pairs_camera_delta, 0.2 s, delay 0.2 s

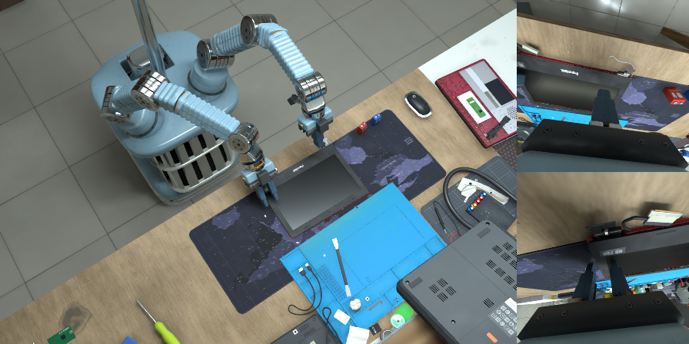R 34 83 1613, 34 81 47, 85 -48 22, 27. L 187 -94 1627, 18 65 74, 83 -51 24, 0. Camera 2291, 1 -41 -91

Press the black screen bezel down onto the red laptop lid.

R: position x=+0 y=-5 z=-8 rotation rx=-0.1 ry=+0.1 rz=+0.0 | L: position x=+0 y=+0 z=+0 grip=+1
